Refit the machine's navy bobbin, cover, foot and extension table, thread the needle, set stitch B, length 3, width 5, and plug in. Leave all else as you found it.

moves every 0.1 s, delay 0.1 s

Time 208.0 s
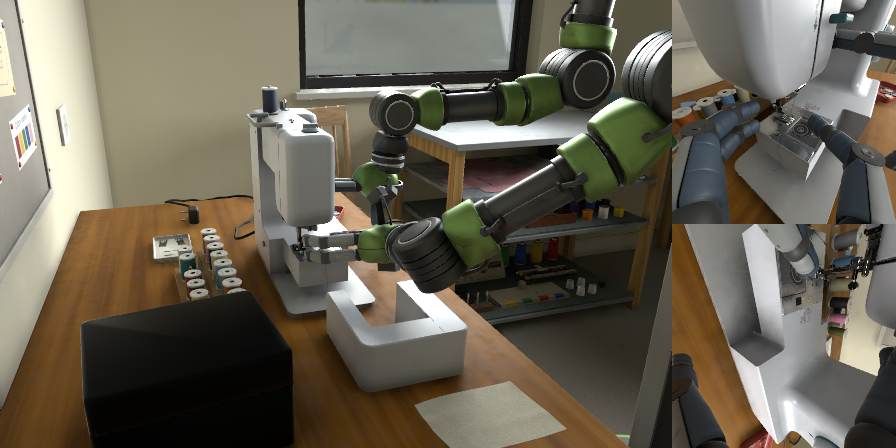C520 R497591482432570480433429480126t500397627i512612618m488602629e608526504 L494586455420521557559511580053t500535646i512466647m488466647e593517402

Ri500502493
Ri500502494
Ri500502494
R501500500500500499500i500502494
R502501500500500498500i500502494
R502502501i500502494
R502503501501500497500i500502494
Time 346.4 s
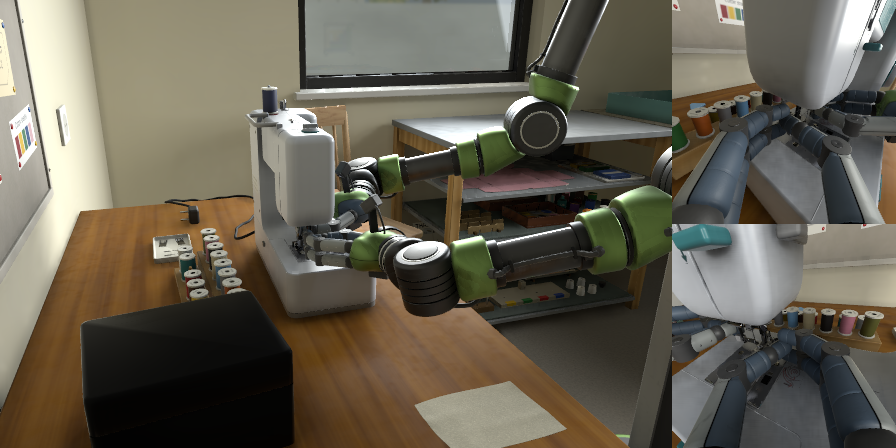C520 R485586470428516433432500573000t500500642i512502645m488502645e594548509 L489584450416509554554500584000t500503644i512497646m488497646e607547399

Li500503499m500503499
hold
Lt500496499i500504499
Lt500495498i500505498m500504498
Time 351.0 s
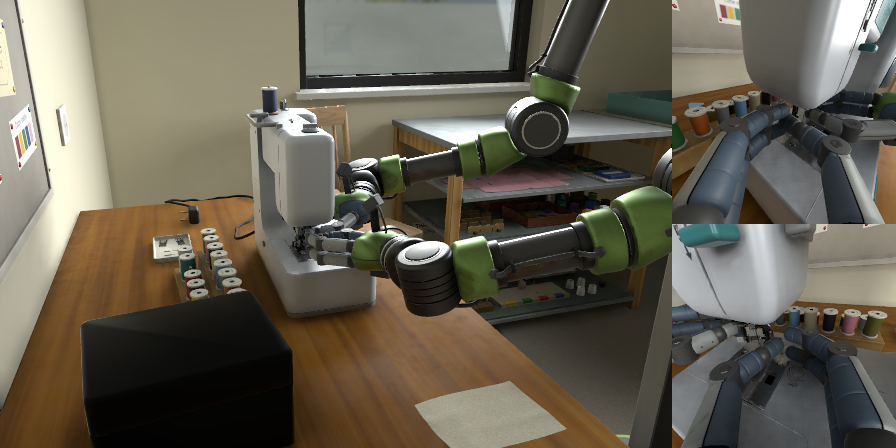C520 R485587469428516433432500573003t500489645i512510646m488509646e594548509 L490584451416509554554499584000t500503645i512497646m488497646e607547399

R500499503 Lt500497499m500503499
R500499504 L502499501t500496498i500504498m500504498
R500499504 L502500501t500495498i500505498m500505498
R500499504 L503500501
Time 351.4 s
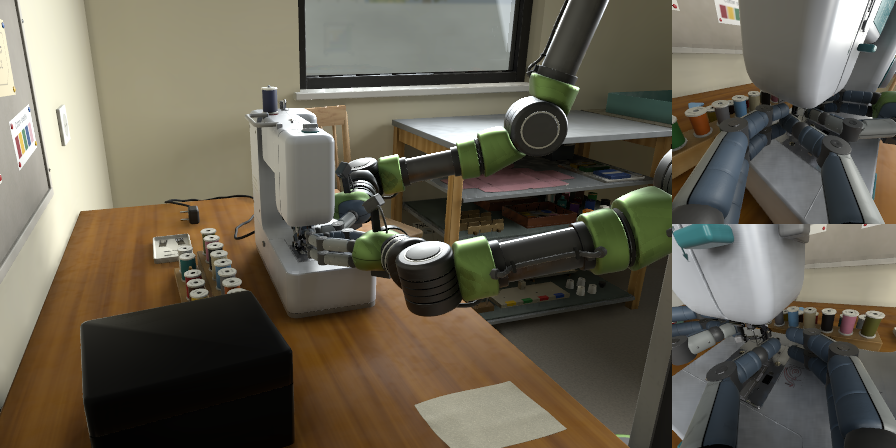C520 R485587470428516433432500573006t500488645i512511647m488511646e594548509 L490584451416509554554499584000t500504645i512497647m488497646e608547399

R500499504 Lt500494497i500506497m500506497
R499499504 L503499501m500505498
L503499501t500497499i500503499m500503499
R500499502 L503499501t500498499
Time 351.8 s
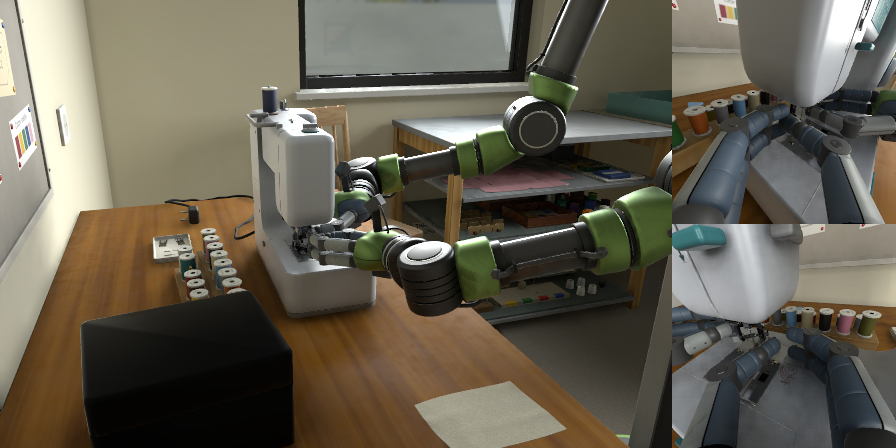C520 R484587471428516433432500573006t500488645i512511647m488511646e593548510 L491584451416509554554499584000t500503645i512497646m488497646e608547399

hold
hold
hold
hold
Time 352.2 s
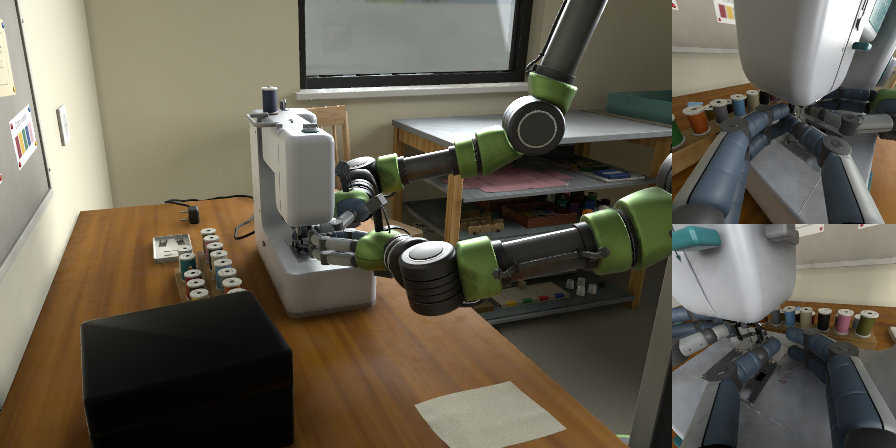C520 R484587472428516433432500573006t500488645i512511647m488511646e593548510 L491584451416509554554499584000t500504645i512497647m488497647e609548399

Lt500501500i500500499m500500499
hold
Lt500499500
Lt500498499i500502499m500502499
Lt500497499i500504499m500504499
Lt500497499
Lt500496499
Lt500496498i500505498m500505498
R504499501 Lt500501500i500500499m500500499
R510499501500499500500
R515500502 Lt500499500i500501500m500501500
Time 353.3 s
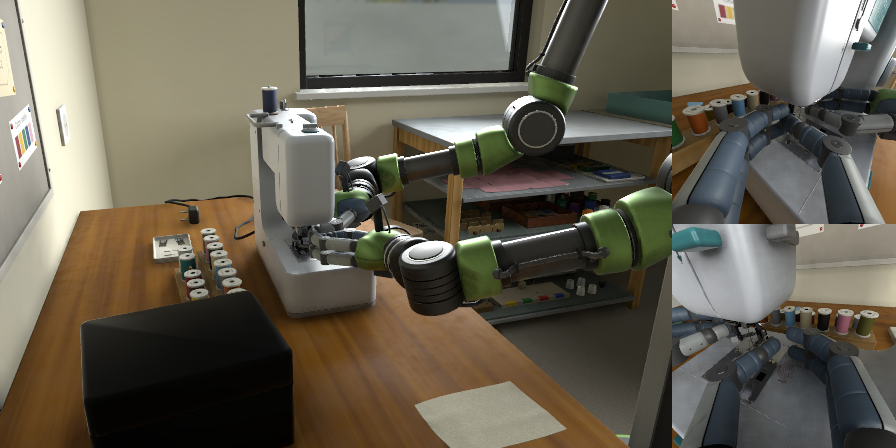C520 R485586472428516433432500573006t500488645i512511647m488511646e593548510 L491584451416509554554499584000t500504645i512496646m488496646e609548399

R517500502 Lt500497499i500503499m500503499
R514499502 Li500504499m500504499
R509499501 Lt500498499i500503499m500503499
Lt500499500i500501499m500501499
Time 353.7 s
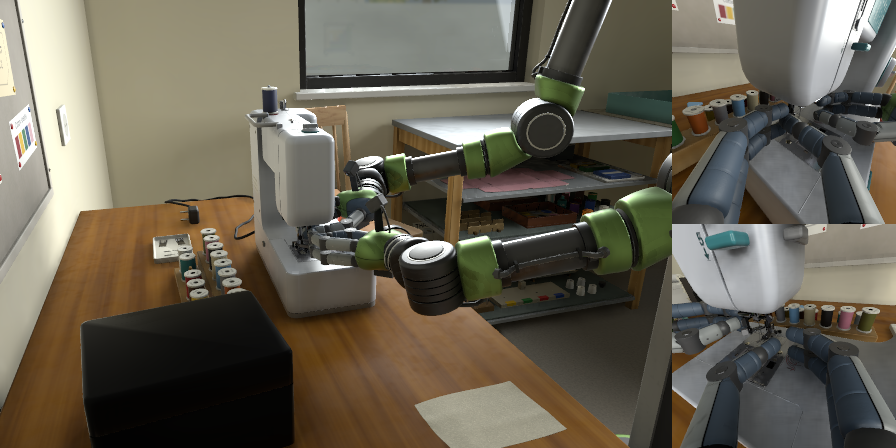C520 R489587472428516432431500573006t500488645i512511647m488511646e597549509 L491584451416509554554499584000t500504645i512496647m488496646e609548399

hold
hold
Li500502499m500502499
Lt500498499i500503499m500503499
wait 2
Lt500497499i500504499m500504499
hold
Lt500499499i500502499m500502499
R501500500 Lt500501500i500501499m500501499
hold
Lt500499499i500502499m500502499
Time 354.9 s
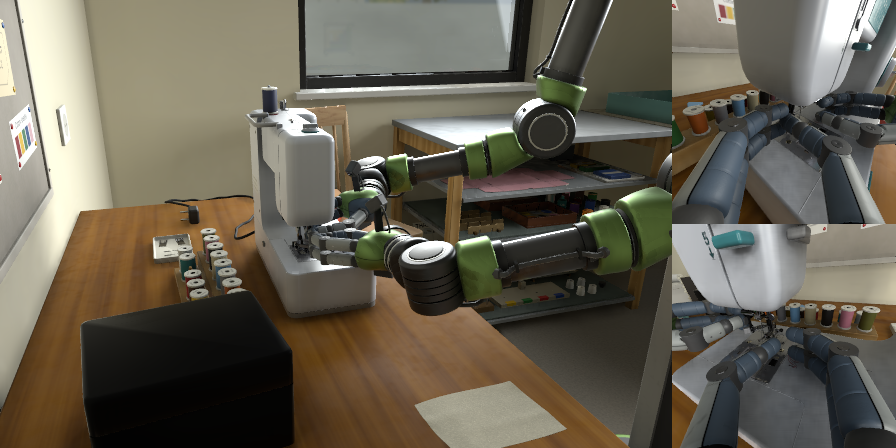C520 R490587472428516432431500573006t500488645i512511647m488511646e598549509 L491584451416509554554499584000t500504645i512496647m488496646e609548399

Lt500498499i500503499m500503499
Lt500496499
Li500503499m500503499
Lt500499500i500502500m500502500
R503499500 Li500501500m500501500
R507499501 Lt500501500
R511499502500501501500 Li500501499m500501499
R513499503
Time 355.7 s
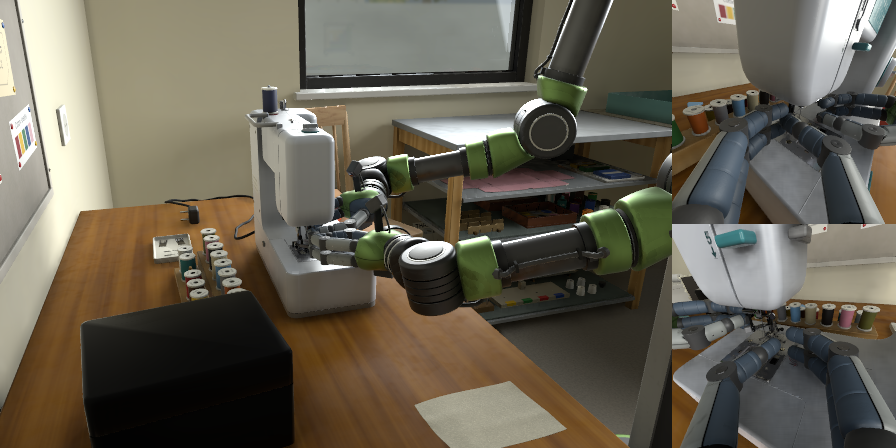C520 R490587473428516432431500573006t500488645i512511647m488511646e598549509 L491584451416509554554499584000t500504645i512496647m488496647e609548399

R511499503 Lt500499500i500502499m500502499
Lt500497499i500503499m500503499
Li500504498
Lt500498499i500503499
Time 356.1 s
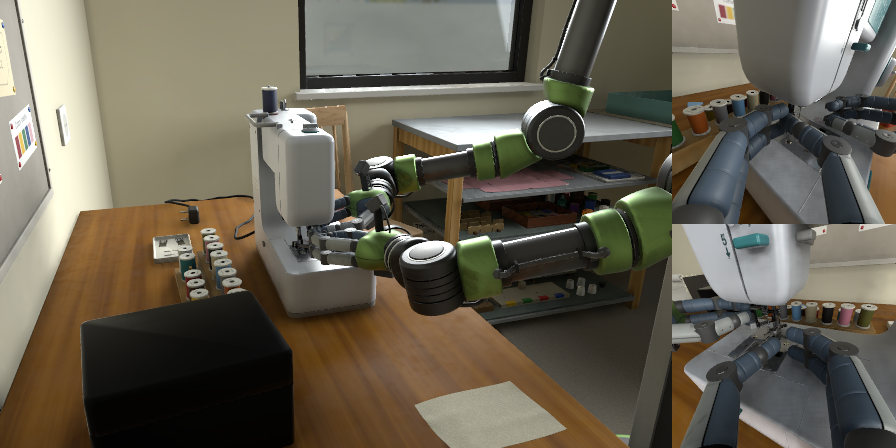C520 R493587473428515433432500573006t500488645i512511647m488511646e602550509 L491584451416509554554499584000t500504645i512496647m488496647e609548399

Lt500499499i500502499m500502499
hold
Lt500499500i500501499m500501499
Li500502499m500502499
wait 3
Lt500498499
hold
hold
Lt500497499i500503499m500503499
Lt500499500i500502500m500502500
Lt500500501i500501500m500501500
Lt500501500
Lt500501500i500500499m500500499
Lt500501500
Lt500499500i500501499m500501499
Li500502499m500502499
hold
hold
Lm500502500
hold
hold
Lt500501500
hold
hold
Lt500499500
hold
hold
Lt500500499
Lt500501500i500501500m500501499
Lt500500499
Lt500499500i500502499m500502499
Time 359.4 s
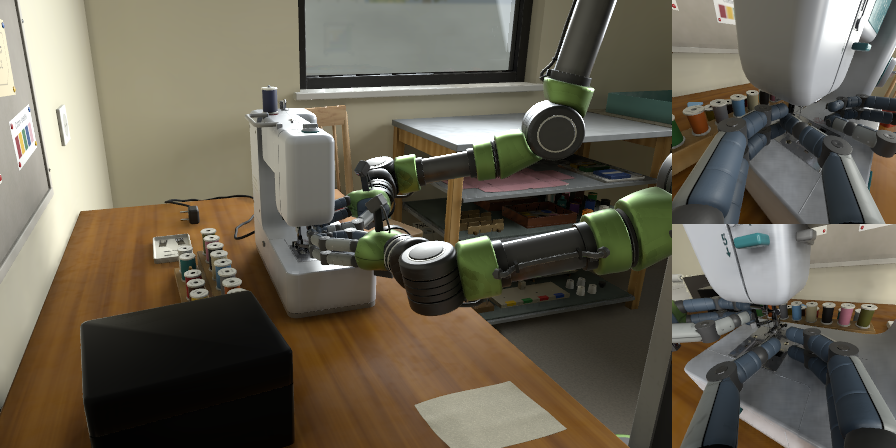C520 R493587473428515433432500573006t500488645i512511647m488511646e602550509 L491584451416509554554499584000t500504645i512496646m488496647e609548399

hold
Lt500498500
Lt500499500
hold
Rt500499500i500502500m500502500
R503499498500501500500t500490500i500510500m500510500
R507499496500503499500t500489500i500511500m500511500
R510499494500505499500i500509500
R512498493500506499500
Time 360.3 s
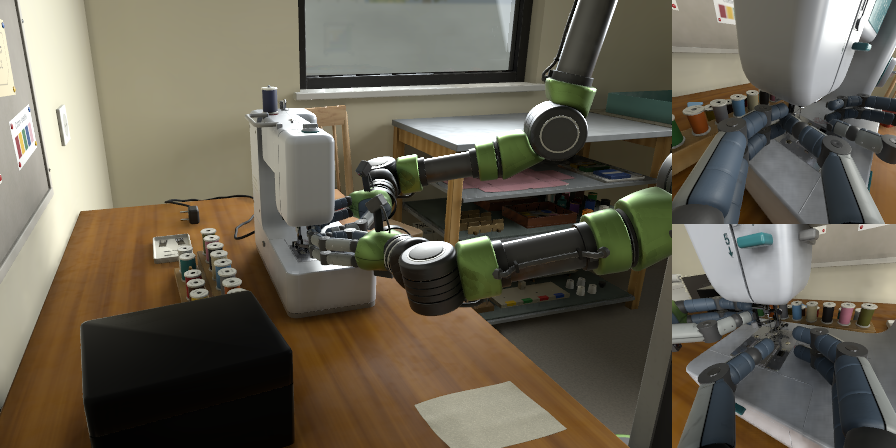C520 R494587473427516434433500574023t500479645i512519647m488519647e603550509 L491584451416509554554499584000t500504645i512496646m488496647e609548399

R510498494500505500500
hold
hold
hold
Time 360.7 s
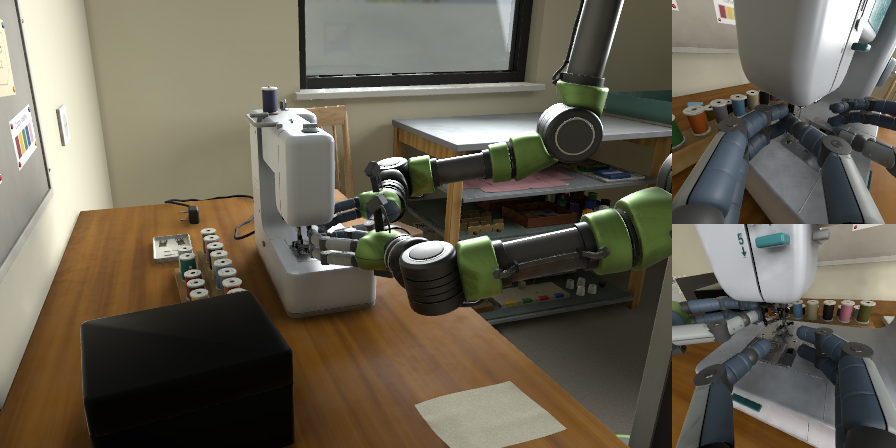C520 R497586471424516438437500577029t500476645i512522647m488522647e609551507 L491584451416509554554499584000t500504645i512496646m488496647e609548399

R501499500
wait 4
Lt500500499m500501500
hold
hold
Lt500499500m500502499
Lt500498500i500502500m500503499
hold
L501499500t500497499i500503499
L503498499
L505498498499500501500
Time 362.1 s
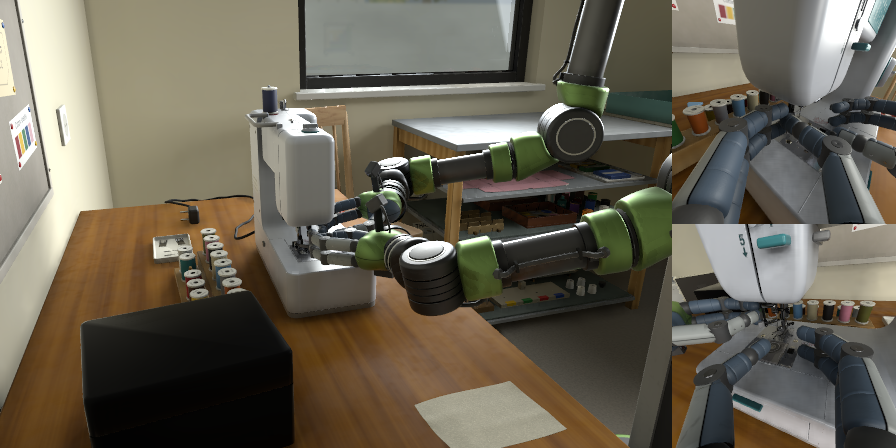C520 R497586471423516438437500578029t500476645i512522647m488522647e610551507 L491584451416509554554499584000t500504645i512496647m488496647e609548399

L507498498t500498499i500502499m500502499
L507498498t500492497i500507497m500507497
L508498499i500508497m500508497
L507499500
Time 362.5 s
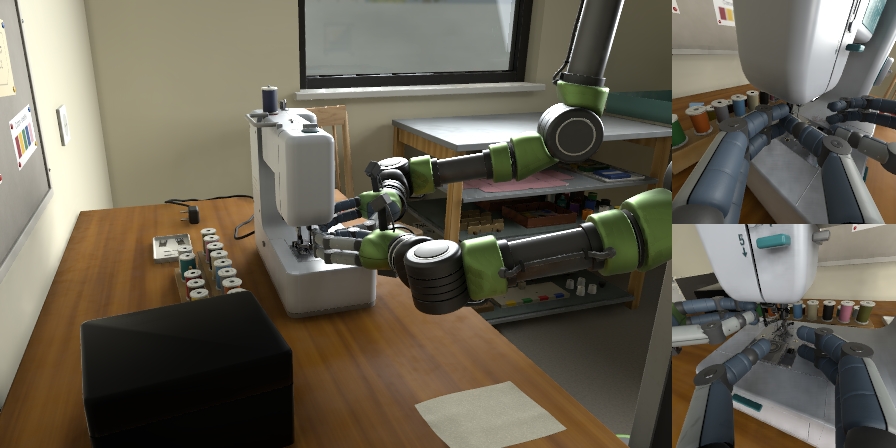C520 R497586471423516438437500578029t500476645i512522647m488522647e610551507 L493583451416508554554501584000t500503645i512497646m488497647e610548399

Lt500495498i500505498m500505498
Lt500497499i500503499m500503499
L502499500
hold
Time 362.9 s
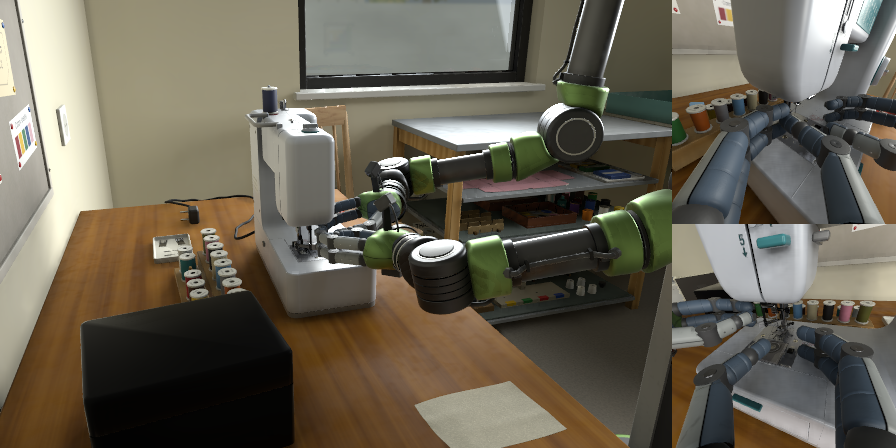C520 R497586471423516438437500578029t500476645i512522647m488522647e610551507 L494583451416508554554501584000t500504645i512497647m488497647e612549399

Li500504498m500504498
hold
hold
hold
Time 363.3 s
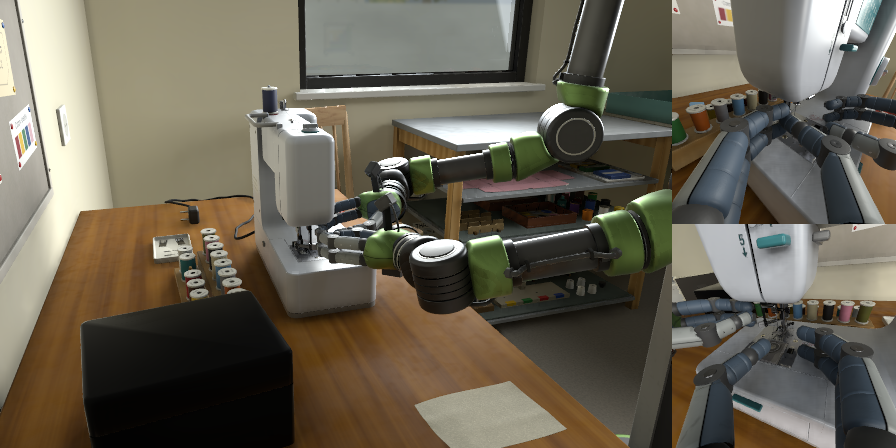C520 R497586471423516438437500578029t500476645i512522647m488522647e610551507 L494583451416508554554501584000t500504645i512497647m488497647e612549399

hold
R504499501t500504500i500496500m500496500 L503499500500500499500
R507499502 L505498501
R510499502t500499500i500499500m500499500 L507498501
R511500503t500506498i500494498m500495498 L509498502500499499500
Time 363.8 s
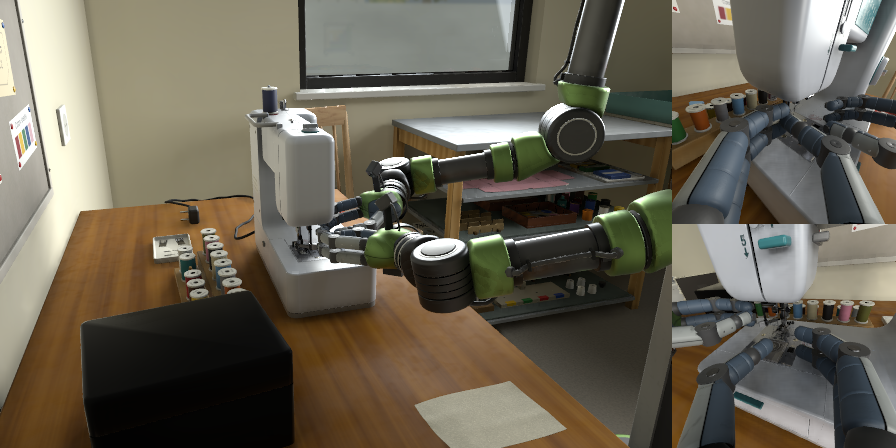C520 R498586472423516438437500578023t500480645i512519647m488519647e610551507 L495583451416509554554500584000t500504645i512497647m488497647e613549399

R513500503499500501500t500502500i500499500m500499500 L511498502
R513499504t500506499i500495499m500495499 L511498503499498498500
R514499504t500511496i500491497m500491497 L512497504
R515499504499501501500t500499501i500501501m500501501 L512497505499498498500
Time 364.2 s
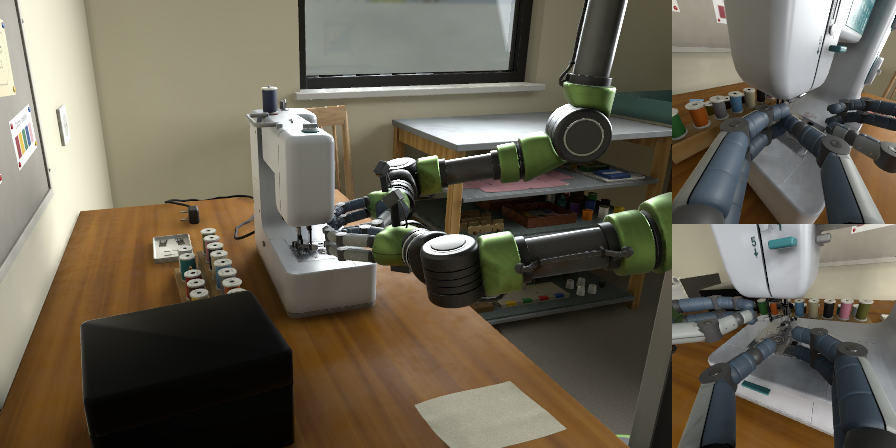C520 R501586473423515438437500578015t500484644i512516646m488516646e614551507 L498583452416511553553500585000t500504645i512497647m488497647e616550399

R516500503499501501500t500495502 L513496506499498498500
R517499502499502502500 L513495507499498498500
R518500500499502502500 L513495508499498499500
R518500498498502502500i500501500m500501500 L512494508499498499500
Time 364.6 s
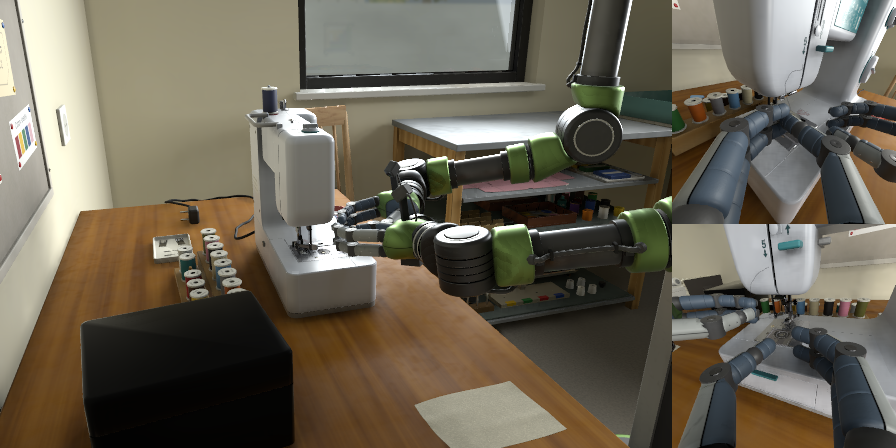C520 R506586474422514438438500578018t500482645i512517647m488517647e618551506 L501582454415513551552500586000t500504645i512497647m488497647e621550399

R517499497498502502500 L511493508500498499500
R516499496498503502500 L510491508500497499500
R516500494499503502500 L509490508
R515500493499503502500 L509489508499498499500
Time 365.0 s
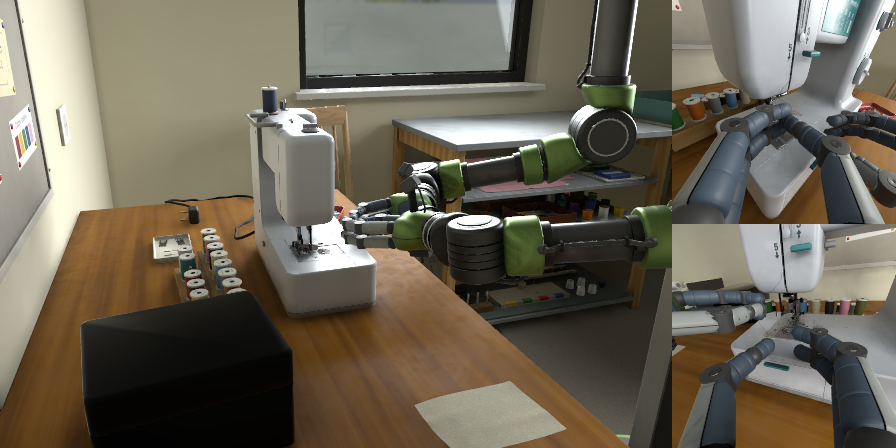C520 R511586473420511440440500580019t500481645i512518647m488518647e624551505 L504580456414515549549500587000t500504645i512497647m488497647e626551398

R514500491499503502500 L508488508
R512500491498502502500 L508489507
R510500490 L508491507500499499500
R509499490499501502500 L507491507
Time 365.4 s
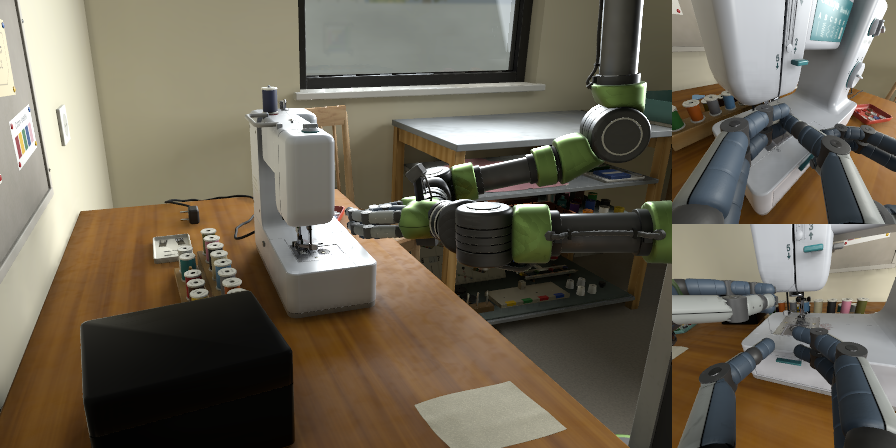C520 R515587470419508443442500582020t500481645i512518647m488518647e629551504 L507577459413516547548500588000t500504645i512497647m488497647e629551398

R507499490499500502500 L507492506
R506499491499500502500 L507492505499500499500
R505500492 L506494504
R504500493 L505494504
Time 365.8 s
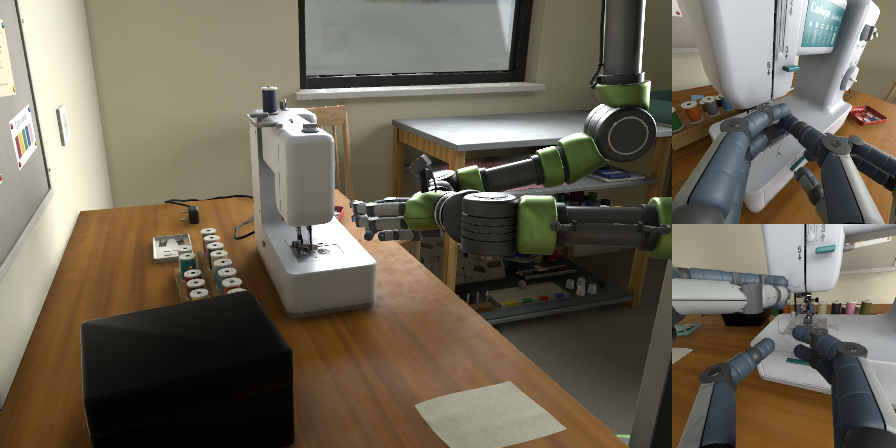C520 R517586467418506443443500582020t500481645i512518647m488518647e632550504 L509574460413517547547500588000t500504645i512497647m488497647e631551398

hold
R502499497
hold
hold
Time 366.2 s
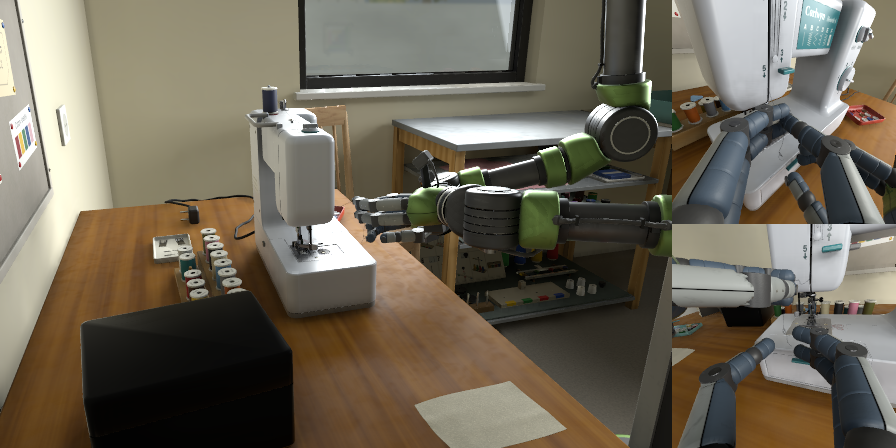C520 R517586466418506443443500582020t500481645i512518647m488518647e632550504 L509573461413517547547500588000t500504645i512497647m488497647e632551398

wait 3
R498500498t500502499i500498499m500498499 L501496500
R495500496t500510496i500492497m500492497 L501494500
R492500495t500502499i500498499m500498499 L501492500500499500500
R491500495t500509497i500492498m500493498 L501493500
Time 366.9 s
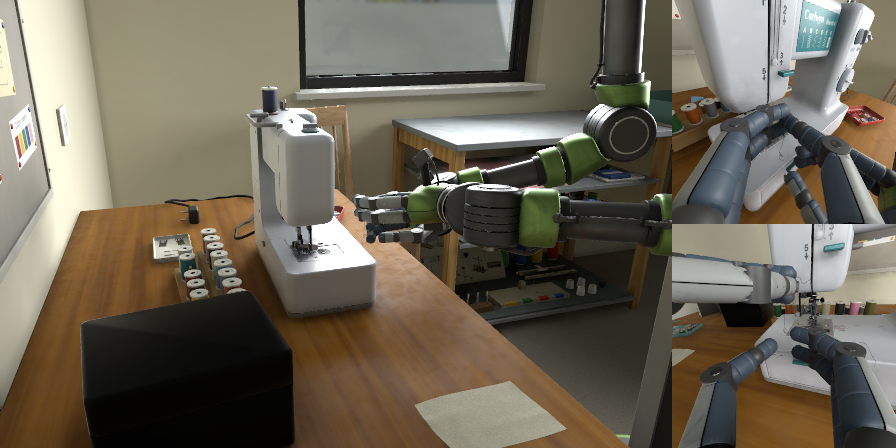C520 R516587465418506443443500582010t500486643i512514645m488514645e632550505 L509572461413517547547500588000t500504645i512497647m488497647e632551398

R491500495t500498503i500501502m500501502
R492500495t500503500i500497500m500497500
R492500495t500495502i500503501m500503501 L501498500
R492500495t500497501m500502501
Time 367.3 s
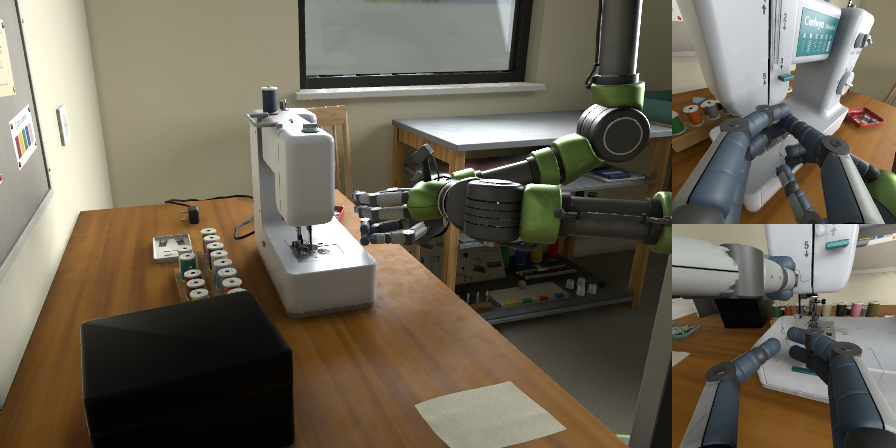C520 R514587464418506443443500582008t500487644i512512646m488512646e629551505 L509571461413518546547500588000t500504645i512497647m488497647e633551397

Ri500503501
hold
hold
hold
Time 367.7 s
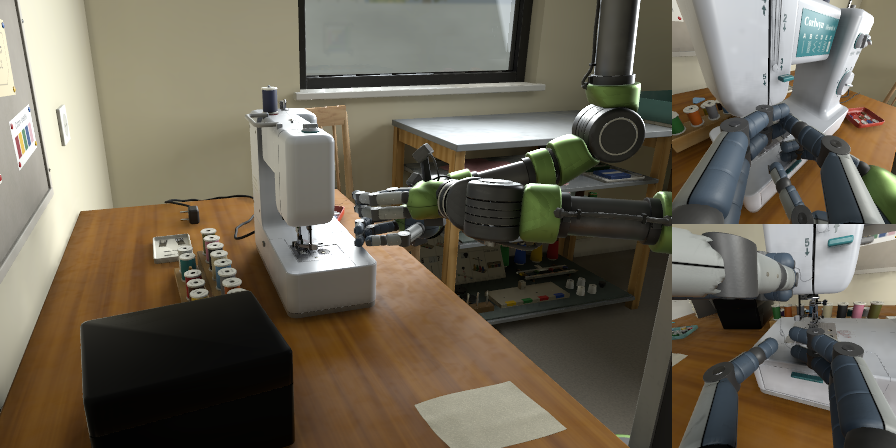C520 R512587463418506443443500582012t500485645i512514646m488514647e627551506 L509571461413518546547500588000t500504645i512497647m488497647e633551397

hold
hold
hold
hold
hold
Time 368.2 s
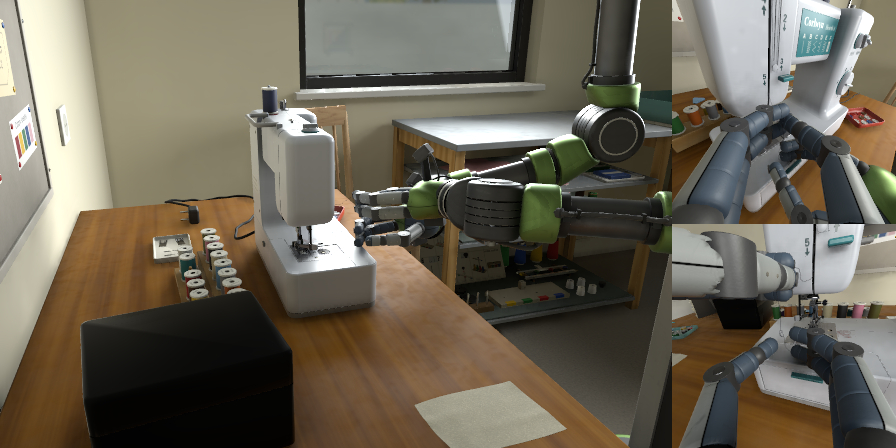C520 R511587462418506443443500582013t500485645i512514647m488514647e627551506 L509571461413518546547500588000t500504645i512497647m488497647e633551397

Rt500504500i500495500m500495500
hold
Rt500505500i500495500m500495500
Rt500505500i500495500m500495500
Rt500504500i500495500m500495500
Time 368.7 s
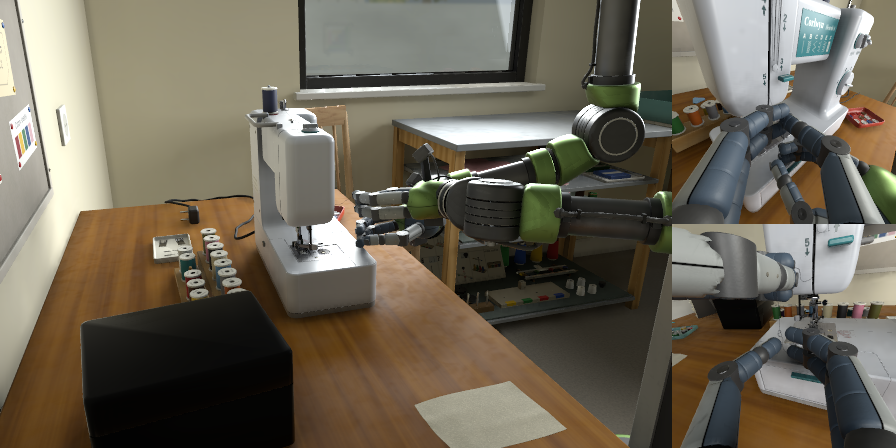C520 R511587462418506443443500582003t500489645i512509647m488510647e627551506 L509571461413518546547500588000t500504645i512497647m488497647e633551397

Rt500505500i500495500m500495500
Rt500506498i500495498m500494498
Rt500516492i500487494m500487494
Rt500523486i500481490m500481490
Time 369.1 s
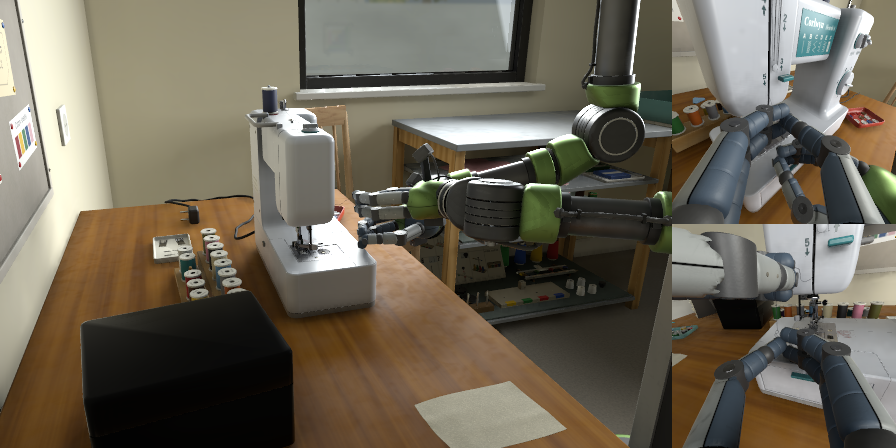C520 R511587462418506443443500582000t500495645i512504646m488504646e627551506 L509571461413518546547500588000t500504645i512497647m488497647e633551397

Rt500522486i500482490m500481490
Rm500483490
Rt500519488
hold
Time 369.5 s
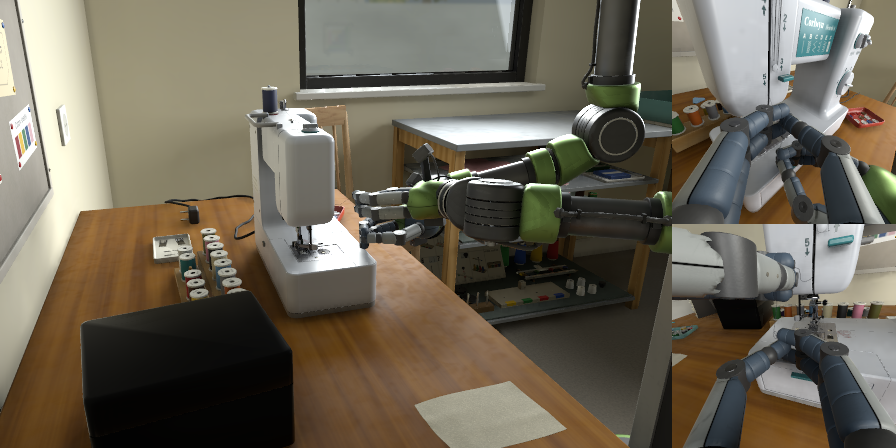C520 R512587462418506443443500582000t500499642i512501645m488501645e627551506 L509571461413518546547500588000t500504645i512497647m488497647e633551397

Rm500484491
hold
hold
R499499503500499500500 L500502498
R498499506500498500500 L500505497499501501500
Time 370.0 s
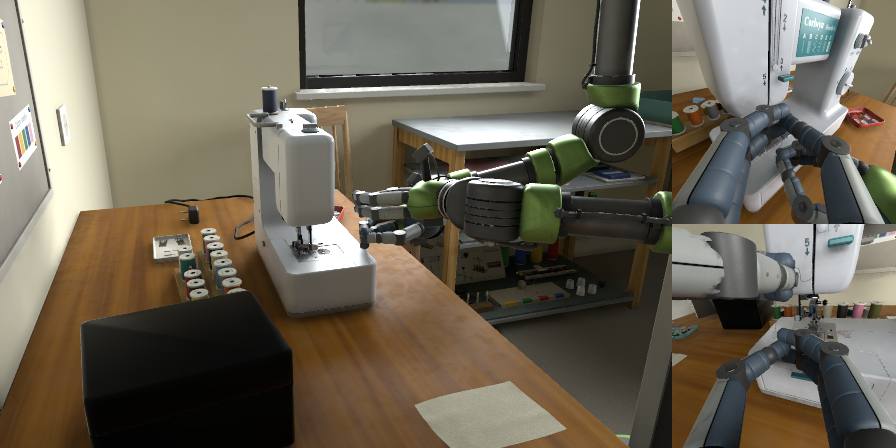C520 R512587462418506443443500582000t500499642i512501645m488501645e627551506 L509571461413518546547500588000t500504645i512497647m488497647e633551397

R497499510501497499500 L499508496
R496499512501496498500 L498509496499501501500
R495499513502496498500 L497510495499501501500
R494499514502495498500 L496511495499501501500
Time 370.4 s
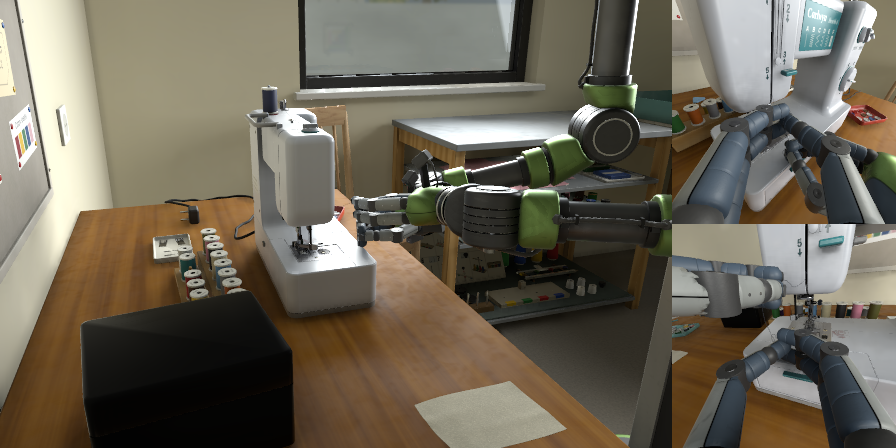C520 R510587465420507440440500580000t500499642i512501645m488501645e625551505 L509573460413517547548501588000t500504645i512497647m488497647e632551398

R493498514502495498500 L496512495498501501500
R491499514501495498500 L495513494498502501500
R488499513501496498500 L494513493498502501500
R485499512502496498500 L493513493498502501500
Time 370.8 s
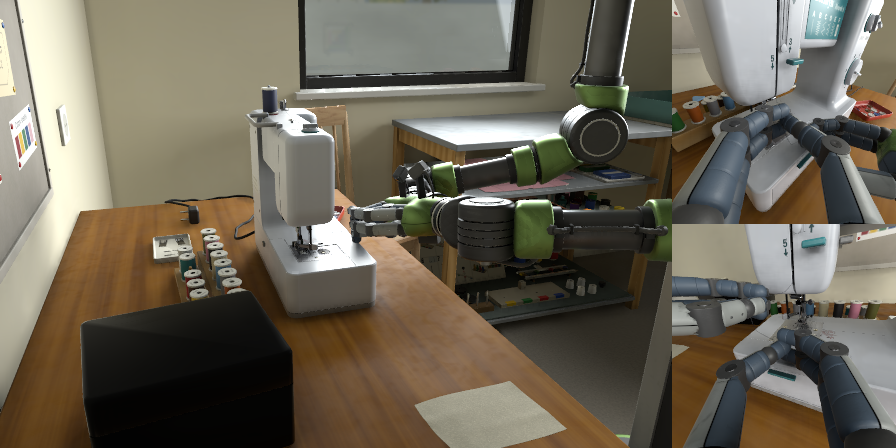C520 R508587470424510436436500577000t500499642i512501645m488501645e620551506 L507577459414517548549503587000t500504645i512497647m488497647e630551398

R484499510 L491513493498503500500
R484499507502497498500 L491512493498503500500
R484498505 L490512493497504500500
R484499503 L489510494497504500500
